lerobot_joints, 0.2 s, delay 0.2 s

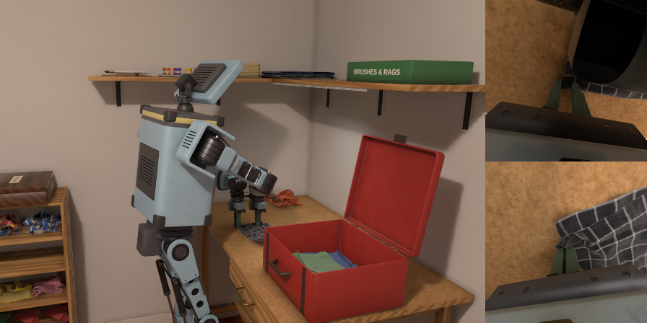R joints 67 -5 -90 58 -118 76 78, 429 65 14, 0 0 -100, -19 -98 0, 3. L joints 56 28 -86 106 51 -84 68, 322 86 21, 0 -1 -100, -18 -98 1, 20. Torso joints 517. Base. Camera -676 -1650 767, 50 84 -21, 86 -50 2
{"right_j1.pos": 66.7, "right_j2.pos": -4.6, "right_j3.pos": -90.5, "right_j4.pos": 58.4, "right_j5.pos": -117.9, "right_j6.pos": 76.1, "right_j7.pos": 77.8, "right_grip.pos": 2, "left_j1.pos": 56.4, "left_j2.pos": 27.9, "left_j3.pos": -86.4, "left_j4.pos": 105.6, "left_j5.pos": 50.8, "left_j6.pos": -83.9, "left_j7.pos": 67.8, "left_grip.pos": 18, "t1.pos": 516.7, "forward.pos": 0.0, "left.pos": 0.0, "turn_left.pos": 0.0}

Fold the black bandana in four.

{"right_j1.pos": 66.6, "right_j2.pos": -4.2, "right_j3.pos": -90.8, "right_j4.pos": 58.9, "right_j5.pos": -118.0, "right_j6.pos": 76.3, "right_j7.pos": 78.0, "right_grip.pos": 4, "left_j1.pos": 57.5, "left_j2.pos": 28.4, "left_j3.pos": -85.3, "left_j4.pos": 108.0, "left_j5.pos": 52.5, "left_j6.pos": -86.5, "left_j7.pos": 68.6, "left_grip.pos": 27, "t1.pos": 516.5, "forward.pos": 0.0, "left.pos": -0.1, "turn_left.pos": 0.0}
